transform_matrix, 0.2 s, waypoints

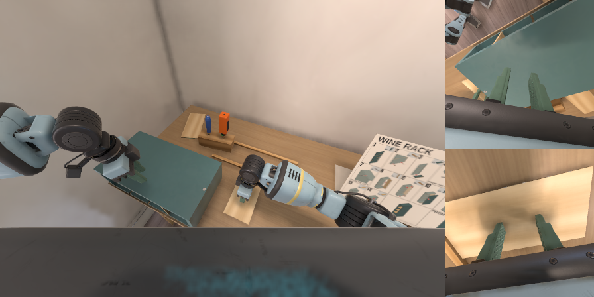R 391 -97 22, 0 1 -100, -91 43 0, 50. L 364 258 240, 8 -15 -99, 91 42 1, 30. Base. Head 0 50. Camera 125 0 651, 64 0 -77, 0 -100 0
right matrix: -0.425 -0.905 0.001 0.391 -0.905 0.425 0.007 -0.097 -0.007 0.002 -1.000 0.022; gripper: 0.050
left matrix: -0.412 0.908 0.079 0.364 0.895 0.419 -0.152 0.258 -0.171 0.008 -0.985 0.240; gripper: 0.030
base: 0.000 0.000 0.000
head: 0.001 0.873

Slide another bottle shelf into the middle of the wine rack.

right matrix: -0.425 -0.905 0.001 0.391 -0.905 0.425 0.007 -0.097 -0.007 0.002 -1.000 0.018
